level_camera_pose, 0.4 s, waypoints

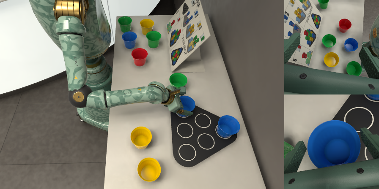R 197 814 489, 73 67 16, 22 0 -98, 102. L 36 455 1152, 11 65 -76, -99 11 -4, 110. Base. Camera 899, -1 83 55, 100 1 0
R549703372573567516522500402102 L509614538511565424401511496110 B500500500

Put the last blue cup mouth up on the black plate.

R548696374572567520527500404102
